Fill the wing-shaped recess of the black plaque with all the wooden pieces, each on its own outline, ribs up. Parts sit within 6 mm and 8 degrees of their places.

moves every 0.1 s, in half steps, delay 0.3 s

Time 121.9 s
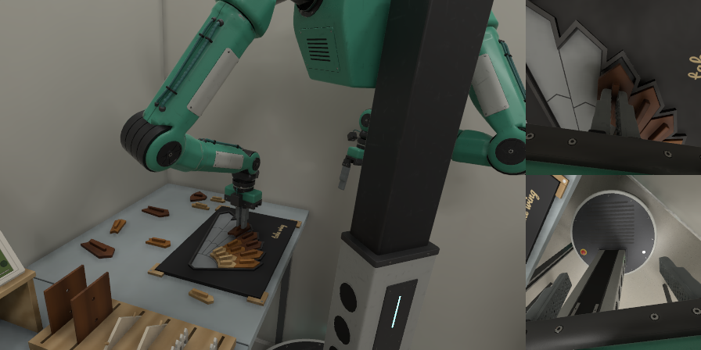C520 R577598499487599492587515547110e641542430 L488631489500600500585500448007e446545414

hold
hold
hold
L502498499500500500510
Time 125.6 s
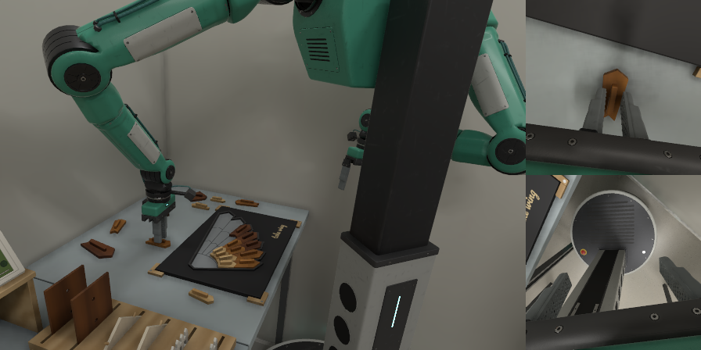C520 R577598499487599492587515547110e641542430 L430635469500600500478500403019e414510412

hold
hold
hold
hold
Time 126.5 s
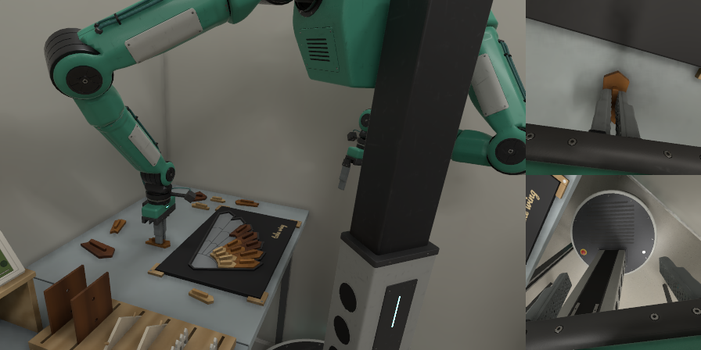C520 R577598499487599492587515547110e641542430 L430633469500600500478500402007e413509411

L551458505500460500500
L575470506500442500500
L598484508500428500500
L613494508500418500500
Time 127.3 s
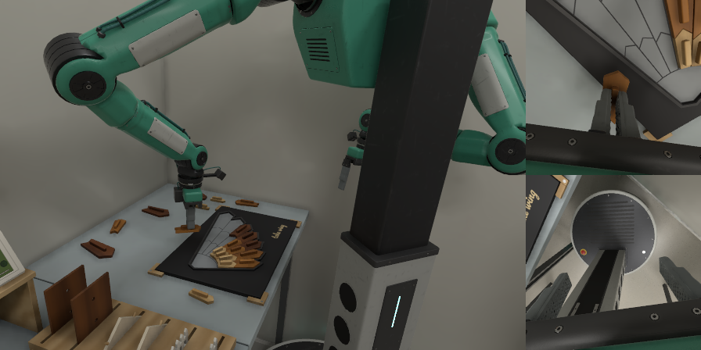C520 R577598499487599492587515547110e641542430 L458623471500600500549500413007e420516406

L563518504500458500500
L540524503500478500500
L520518501
L506506501502498499500
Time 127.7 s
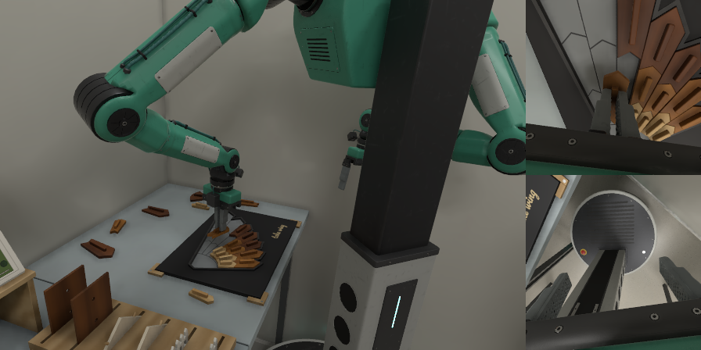C520 R577598499487599492587515547110e641542430 L476625473500600499583500444007e432530403

hold
L500498500500500500500
hold
L503504501
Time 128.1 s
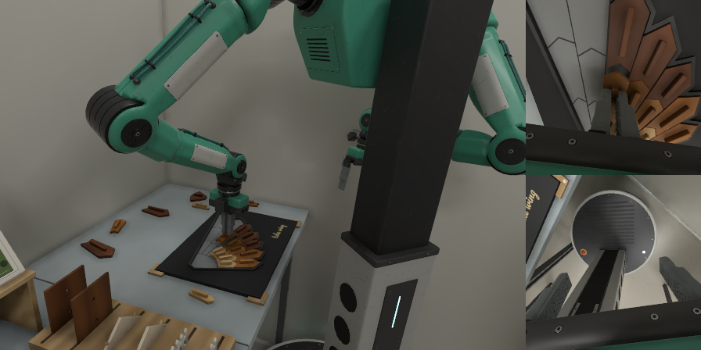C520 R577598499487599492587515547110e641542430 L479628473500600500585500447007e435532403

L503512501
L501516502
L501514502
L507508503
L510504505
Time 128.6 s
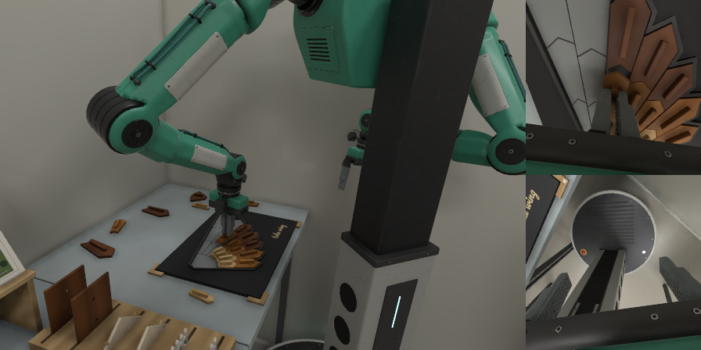C520 R577598499487599492587515547110e641542430 L479629473500600500585500447007e436533403

L507502503
L503504501
hold
hold
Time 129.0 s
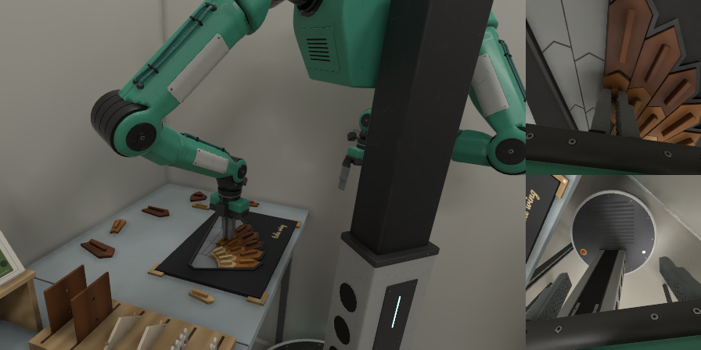C520 R577598499487599492587515547110e641542430 L480631474500600500585500447007e437534404

hold
L502498499500500500510
L502498499500500500504
L503490501
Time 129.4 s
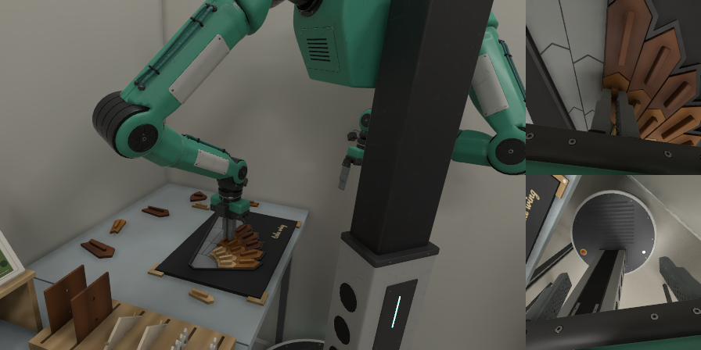C520 R577598499487599492587515547110e641542430 L480632474500600500585500447007e437535404

L503478501
L500464507500502500500
L498454518500508500500
L494460542500518500500
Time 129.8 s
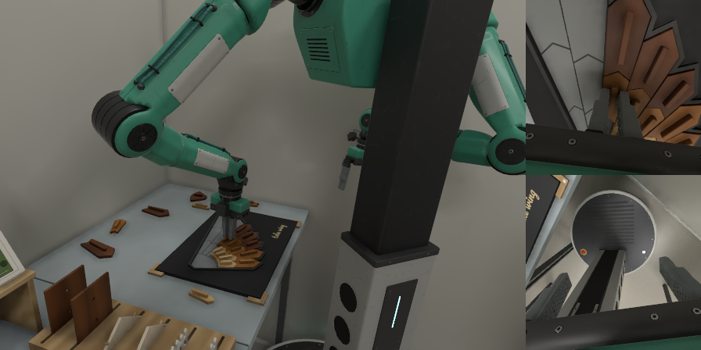C520 R577598499487599492587515547110e641542430 L480630474500600500585500447011e436534404

L489480564498530501500
L484494589500542500508
L481498610500550500500
L479498621500554500500
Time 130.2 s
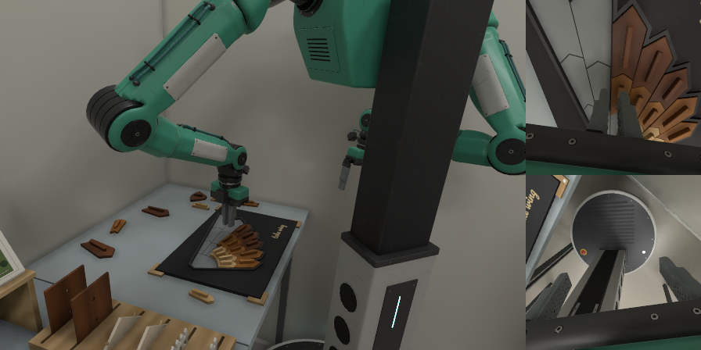C520 R577598499487599492587515547110e641542430 L478623484500600500575500433011e433533410

L478498624500554500500
L479496621500554500500
L480496619500554500500
L479496621501556502500
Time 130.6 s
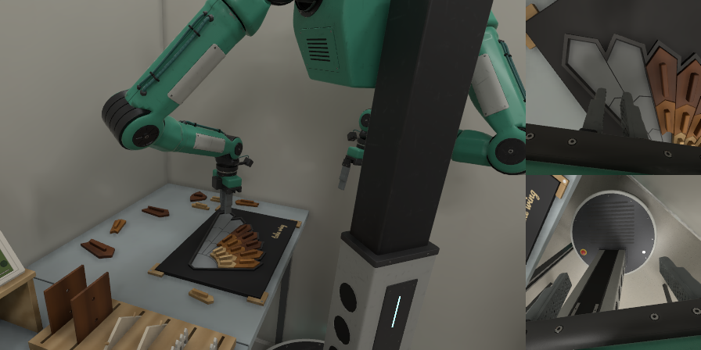C520 R577598499487599492587515547110e641542430 L473623506500600499548499412019e432538430

L480496619501556502500
L481500610502550499500
L483504597502544499500
L486514574500534500500
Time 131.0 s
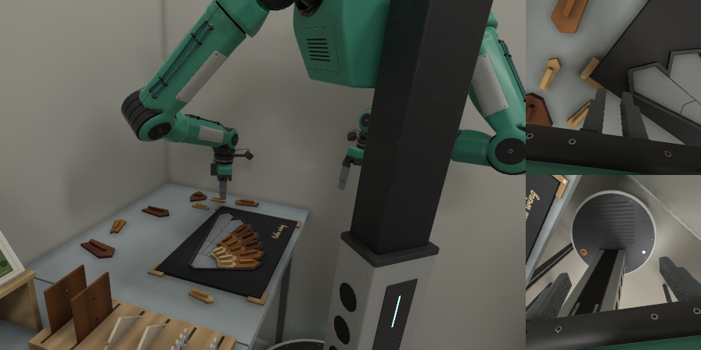C520 R577598499487599492587515547110e641542430 L468623532500600499509499400019e433538453

L493520548501520502500
L496520524501510502500
hold
L501500502
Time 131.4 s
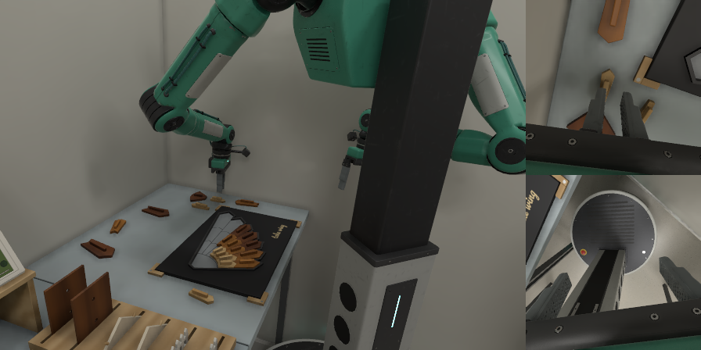C520 R577598499487599492587515547110e641542430 L465626549500600499483499401019e438537468

L502498499
hold
L502500496
L507504496500502500500
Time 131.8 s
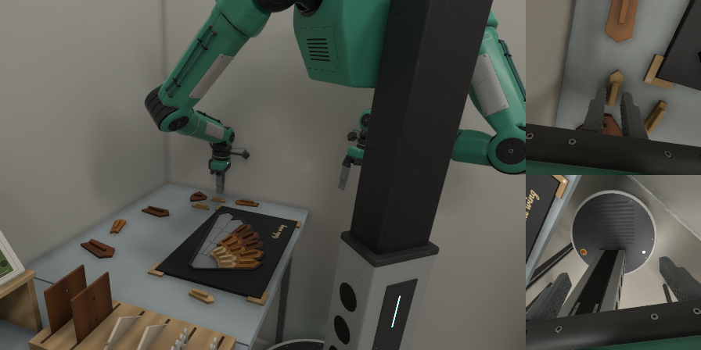C520 R577598499487599492587515547110e641542430 L465628550500600500482499402019e439537469

L510512493500504500500
L511520491500504500500
L509524492500504500500
L505524497
L502520499
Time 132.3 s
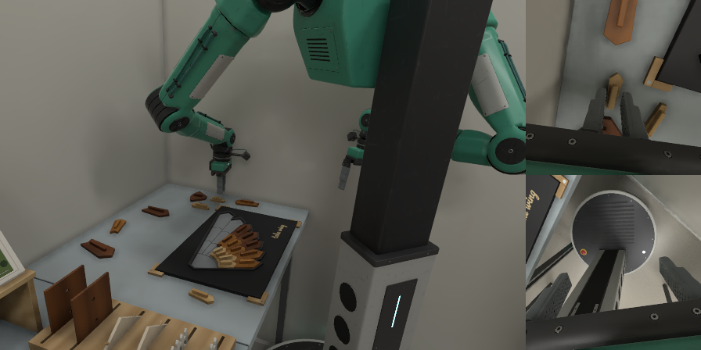C520 R577598499487599492587515547110e641542430 L466630549500600499480499402019e440538469

L502512499
hold
hold
L501498497501500502496
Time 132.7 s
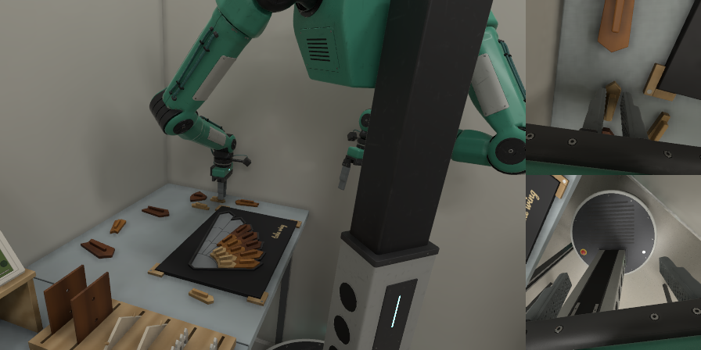C520 R577598499487599492587515547110e641542430 L466635549500600499479499402019e442540470

hold
hold
hold
hold
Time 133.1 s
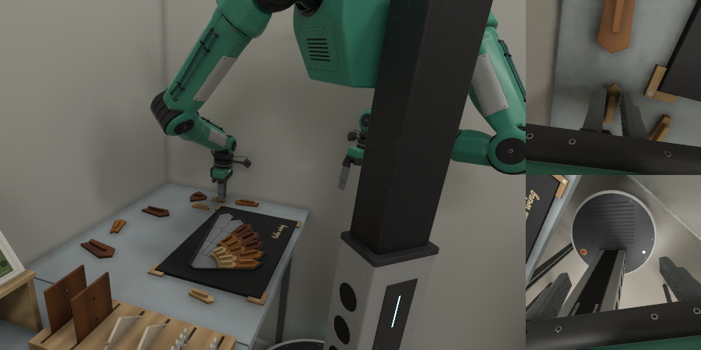C520 R577598499487599492587515547110e641542430 L467635549499600500479500402019e442540470

hold
L502498499500500500496
hold
L502498499500500500497
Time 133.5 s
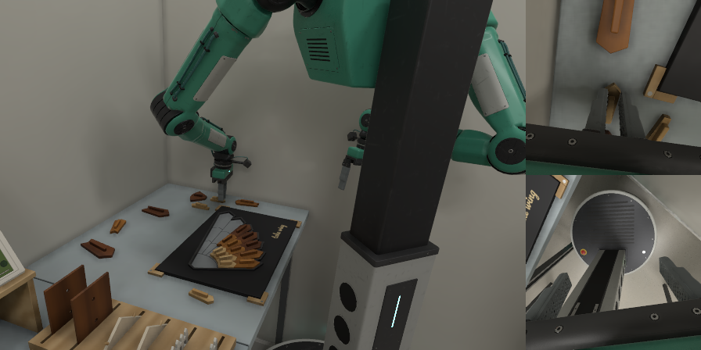C520 R577598499487599492587515547110e641542430 L466635549499600500479500402015e442540470

hold
L500498500500500500497
hold
L502498499
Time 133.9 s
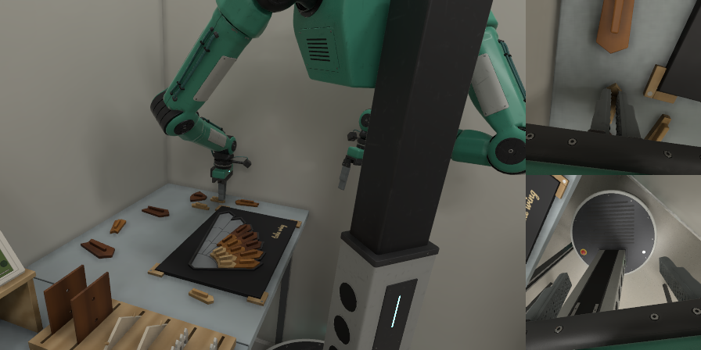C520 R577598499487599492587515547110e641542430 L467635549499600500479500402008e442540470

hold
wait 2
L502482499
L501464497
L501454487502494499500
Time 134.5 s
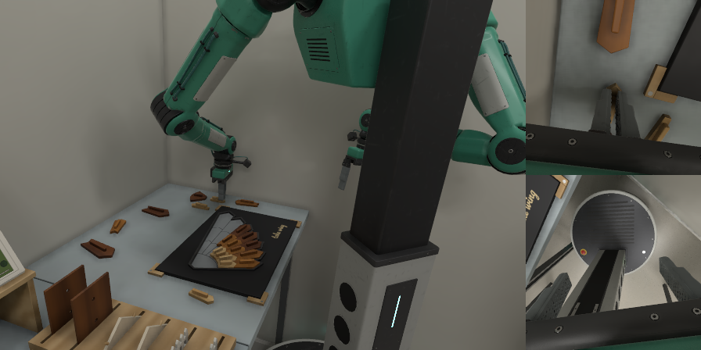C520 R577598499487599492587515547110e641542430 L467635549499600500479499402007e442540470

L503452472500488500500
L504460447500478500500
L507470426500468500500
L508486402500460500500
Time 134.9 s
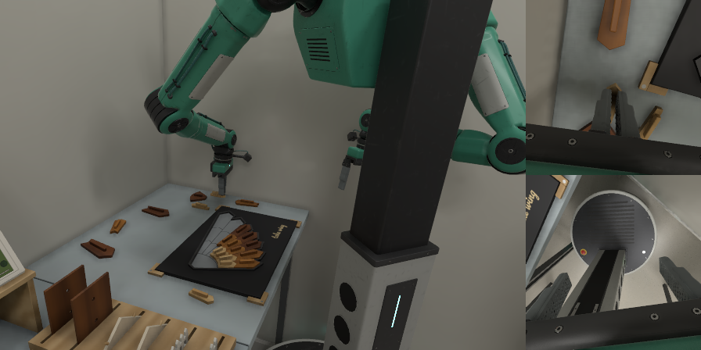C520 R577598499487599492587515547110e641542430 L467627546500600500483500402007e437538465

L508496387500454500500
L509500382499452498500
L509500379499452498500
L509500382500452500500
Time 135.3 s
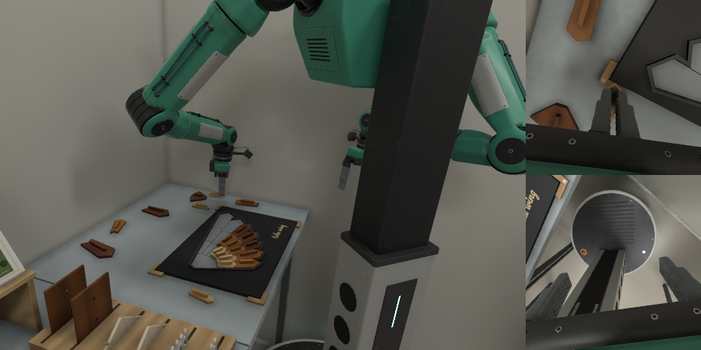C520 R577598499487599492587515547110e641542430 L468623527499600500511500401007e432537448

L509500382500452500500
L509500382500452500500
L508500380498452501500
L509500382498452501500
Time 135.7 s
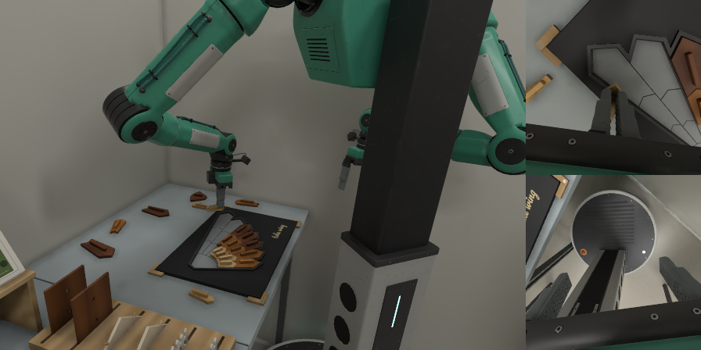C520 R577598499487599492587515547110e641542430 L470623499500600500549500413007e429534426

L509502386500454500500
L509506396500458500500
L507510412500464500500
L506518436500476500500
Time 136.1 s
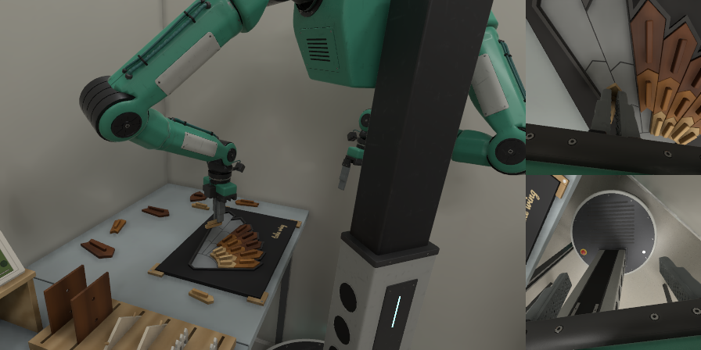C520 R577598499487599492587515547110e641542430 L471623474500600500576500435007e428527407

L504524462500488500500
L502518482
hold
hold
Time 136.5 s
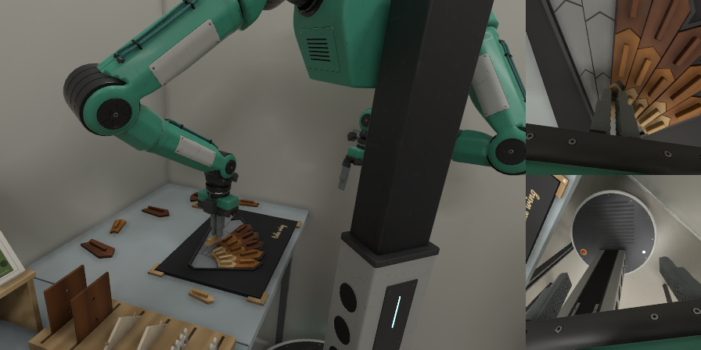C520 R577598499487599492587515547110e641542430 L472626463500600500585500447007e429523398

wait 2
L503506501
L502512503
L502516503
L503514501
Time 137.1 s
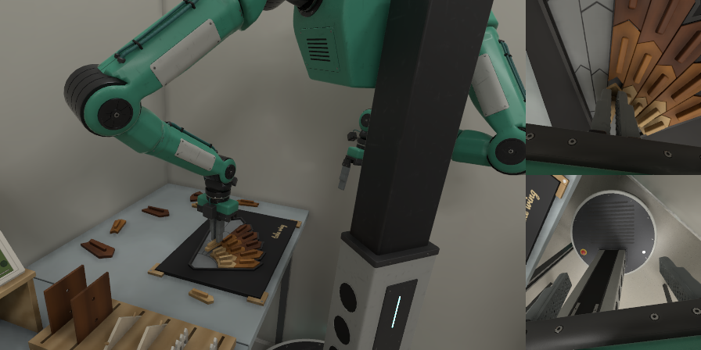C520 R577598499487599492587515547110e641542430 L472628462500600500585500447007e430524397

L506508501
L508504505
L508504505
L506504501
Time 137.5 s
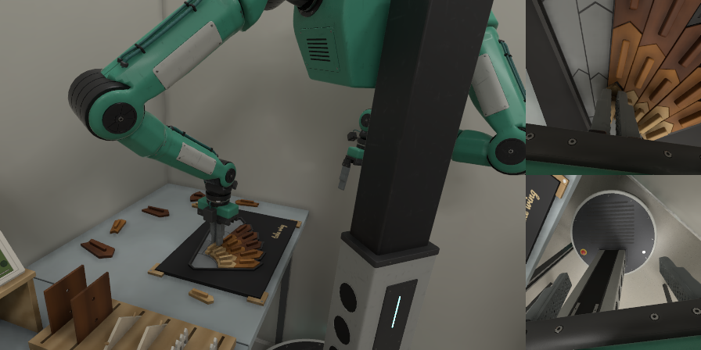C520 R577598499487599492587515547110e641542430 L473631463500600500585500447007e431526398

hold
hold
L503502501500498500504
hold
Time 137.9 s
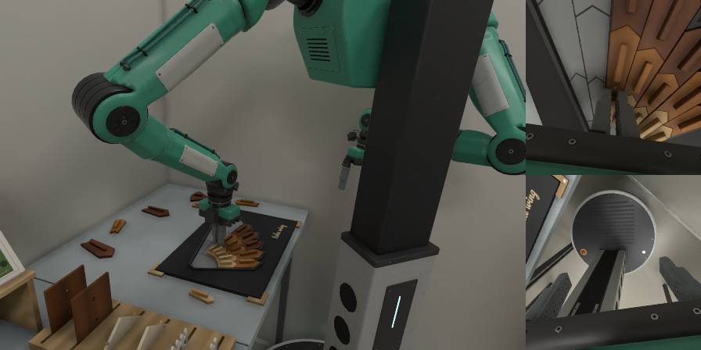C520 R577598499487599492587515547110e641542430 L473632463500600500585500447007e432526398

L502494499500500500500
L502476499
L496462505500504500500
L488454515500510500500
L469460530500522500500
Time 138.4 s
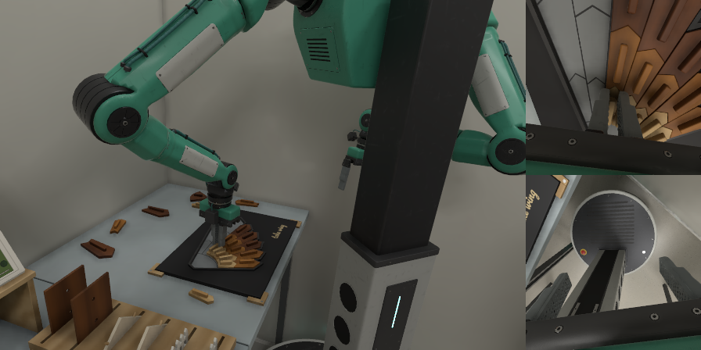C520 R577598499487599492587515547110e641542430 L473631463500600500585500447011e431526398

L452480548500536500500
L435494564500548500508
L420498579500558500500
L413498586500562500500
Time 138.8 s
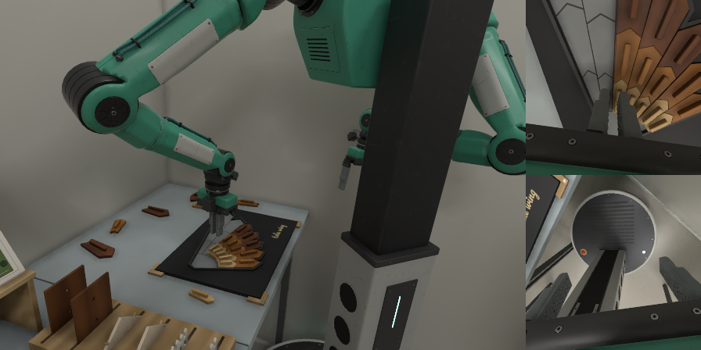C520 R577598499487599492587515547110e641542430 L467623469500600500576500435011e425521402

L412498589500564500500
L412496589500564500500
L413496586501564502500
L411496587501566502500
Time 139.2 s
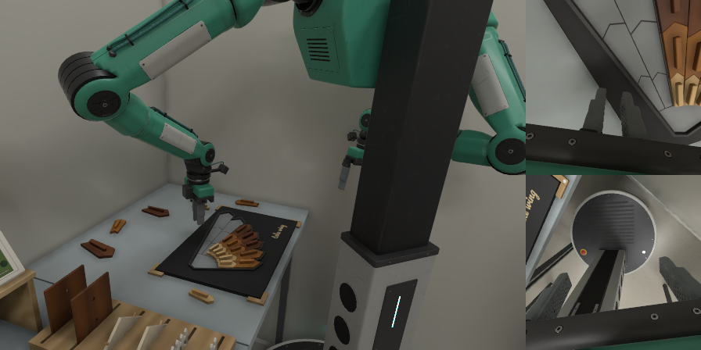C520 R577598499487599492587515547110e641542430 L451623484500600500545500411019e418519415

L413496586500566500500
L420500579500560500500
L429506570501554502500
L447514551501540502500
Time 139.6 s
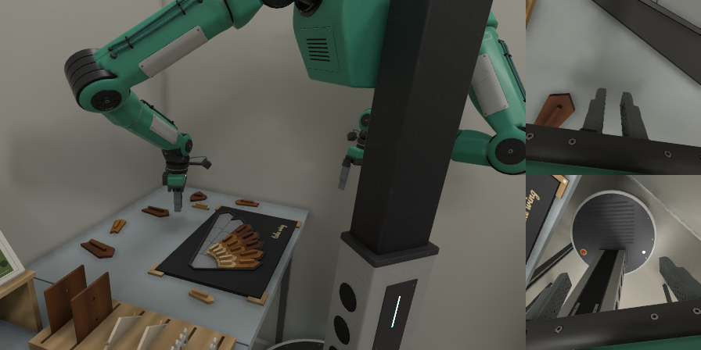C520 R577598499487599492587515547110e641542430 L432623503500600500499500400019e415518429

L467520534501524502500
L482518516
L494508506501504502500
hold
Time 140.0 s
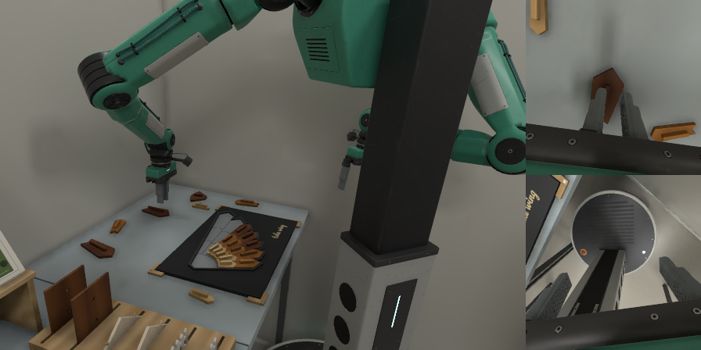C520 R577598499487599492587515547110e641542430 L418626516500600500465500406019e416521440

hold
L508516495
L513532491
L513534491
